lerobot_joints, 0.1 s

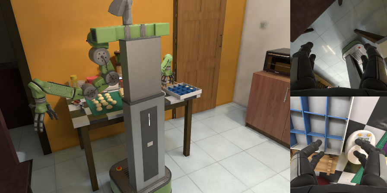R joints 60 -19 71 57 126 139 -31, 281 -549 95, 0 -1 -100, -14 99 -1, 85, tips 19 -51 147, 18 50 147, -18 50 147, -18 -50 147. L joints 87 -20 74 62 67 -157 115, 103 588 138, 0 0 -100, 69 -72 0, 126, tips 18 74 147, 18 -74 147, -18 -74 147, -18 74 147. Torso joints 689. Base. Camera -1162 665 754, 77 -50 -39, -56 -83 -4
{"right_j1.pos": 60.1, "right_j2.pos": -18.5, "right_j3.pos": 70.8, "right_j4.pos": 56.8, "right_j5.pos": 126.4, "right_j6.pos": 139.0, "right_j7.pos": -31.4, "right_grip.pos": 67, "right_thumb_x.pos": 18.5, "right_thumb_y.pos": -50.6, "right_thumb_z.pos": 146.9, "right_index_x.pos": 18.4, "right_index_y.pos": 50.0, "right_index_z.pos": 146.7, "right_middle_x.pos": -18.4, "right_middle_y.pos": 50.1, "right_middle_z.pos": 146.6, "right_ring_x.pos": -18.4, "right_ring_y.pos": -50.0, "right_ring_z.pos": 146.7, "left_j1.pos": 86.7, "left_j2.pos": -19.9, "left_j3.pos": 74.0, "left_j4.pos": 62.1, "left_j5.pos": 67.4, "left_j6.pos": -156.6, "left_j7.pos": 114.5, "left_grip.pos": 100, "left_thumb_x.pos": 18.4, "left_thumb_y.pos": 74.0, "left_thumb_z.pos": 146.6, "left_index_x.pos": 18.4, "left_index_y.pos": -74.1, "left_index_z.pos": 146.5, "left_middle_x.pos": -18.4, "left_middle_y.pos": -74.1, "left_middle_z.pos": 146.5, "left_ring_x.pos": -18.4, "left_ring_y.pos": 74.1, "left_ring_z.pos": 146.5, "t1.pos": 688.9, "forward.pos": 0.0, "left.pos": 0.0, "turn_left.pos": 0.0}

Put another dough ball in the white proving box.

{"right_j1.pos": 51.3, "right_j2.pos": -25.8, "right_j3.pos": 72.9, "right_j4.pos": 62.8, "right_j5.pos": 124.9, "right_j6.pos": 141.6, "right_j7.pos": -27.5, "right_grip.pos": 67, "right_thumb_x.pos": 18.5, "right_thumb_y.pos": -50.5, "right_thumb_z.pos": 147.0, "right_index_x.pos": 18.4, "right_index_y.pos": 50.3, "right_index_z.pos": 146.6, "right_middle_x.pos": -18.4, "right_middle_y.pos": 50.4, "right_middle_z.pos": 146.6, "right_ring_x.pos": -18.4, "right_ring_y.pos": -50.3, "right_ring_z.pos": 146.7, "left_j1.pos": 86.7, "left_j2.pos": -19.9, "left_j3.pos": 74.0, "left_j4.pos": 62.0, "left_j5.pos": 67.5, "left_j6.pos": -156.6, "left_j7.pos": 114.6, "left_grip.pos": 100, "left_thumb_x.pos": 18.4, "left_thumb_y.pos": 74.0, "left_thumb_z.pos": 146.6, "left_index_x.pos": 18.4, "left_index_y.pos": -74.1, "left_index_z.pos": 146.5, "left_middle_x.pos": -18.4, "left_middle_y.pos": -74.1, "left_middle_z.pos": 146.5, "left_ring_x.pos": -18.4, "left_ring_y.pos": 74.1, "left_ring_z.pos": 146.5, "t1.pos": 688.9, "forward.pos": 0.0, "left.pos": 0.0, "turn_left.pos": 0.0}
